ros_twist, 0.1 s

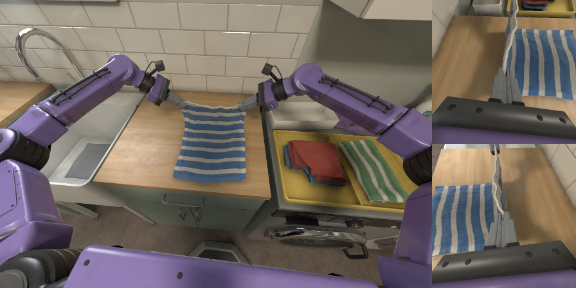R 606 -43 192, 11 79 -60, 98 1 19, 3. L 605 190 184, 14 -74 -65, -98 -1 -20, 3. Base. Head 6 52. Camera 126 8 564, 61 6 -79, 10 -99 0

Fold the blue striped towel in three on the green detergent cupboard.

right_twist: {linear: {x: 0.000, y: 0.000, z: 0.000}, angular: {x: 0.00, y: 0.00, z: 0.00}}
right_gripper: {position: 0.000}
left_twist: {linear: {x: 0.008, y: -0.001, z: -0.001}, angular: {x: 0.00, y: 0.00, z: 0.00}}
left_gripper: {position: 0.000}
cmd_vel: {linear: {x: 0.000, y: 0.000}, angular: {z: 0.00}}
head: {pan: 0.00, tilt: 0.00}
